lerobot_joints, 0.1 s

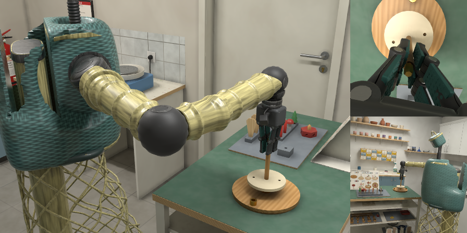R joints 120 85 61 117 92 90 8, 573 -521 1058, 1 0 -100, -40 92 0, 10. Torso joints 718. Base. Camera -107 -1533 1667, 31 87 -39, 94 -34 -2
{"j1.pos": 120.0, "j2.pos": 85.5, "j3.pos": 61.5, "j4.pos": 117.3, "j5.pos": 92.3, "j6.pos": 89.8, "j7.pos": 7.9, "grip.pos": 9, "t1.pos": 717.9, "forward.pos": 0.0, "left.pos": 0.0, "turn_left.pos": 0.0}

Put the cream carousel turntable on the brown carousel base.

{"j1.pos": 119.7, "j2.pos": 85.4, "j3.pos": 61.1, "j4.pos": 117.2, "j5.pos": 92.0, "j6.pos": 89.4, "j7.pos": 7.8, "grip.pos": 0, "t1.pos": 718.0, "forward.pos": 0.0, "left.pos": 0.0, "turn_left.pos": 0.0}
